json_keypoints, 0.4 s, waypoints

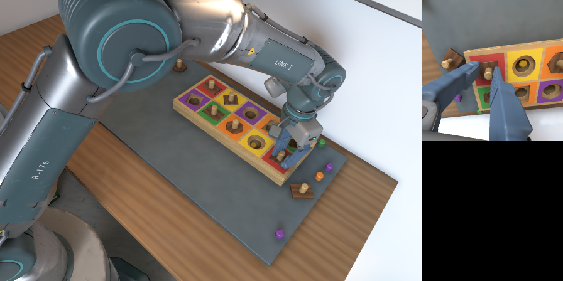R 523 -338 62, 1 2 -100, 58 81 2, 26. Base. Camera 17 -361 659, 58 24 -78, 48 -88 9
{"arm": {"points": [522.3, -340.1, 182.3, 509.7, -356.8, 61.9, 536.5, -319.4, 62.8]}, "base": [0.0, 0.0, 0.000]}

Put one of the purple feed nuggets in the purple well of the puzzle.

{"arm": {"points": [520.2, -341.1, 205.5, 508.4, -356.3, 84.9, 535.2, -319.0, 86.3]}, "base": [0.1, 0.0, 0.000]}
